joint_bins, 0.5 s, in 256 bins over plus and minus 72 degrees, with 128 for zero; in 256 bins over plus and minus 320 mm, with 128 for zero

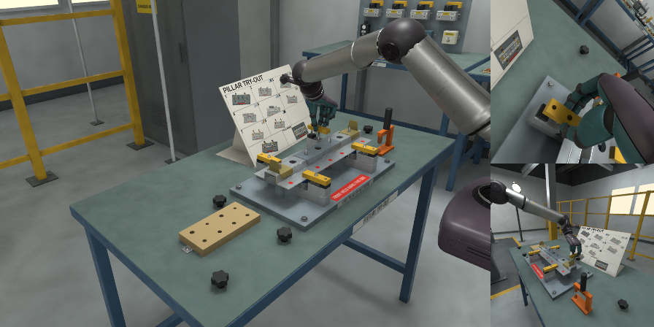R joints -12 51 -26 65 -19 65 92, 661 -126 106, -1 1 -100, 1 -100 -1, 19, tips 15 29 124, 24 63 125, 6 62 125, -10 42 56, -22 42 51. Torso joints 686. Base. Camera -56 916 591, 65 -62 -45, -70 -71 -4

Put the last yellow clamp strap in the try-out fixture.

128 131 128 129 128 125 129 11 128 128 128 128 128 128 128 128 128 128 128 128 128 128 128 128 128 128 128
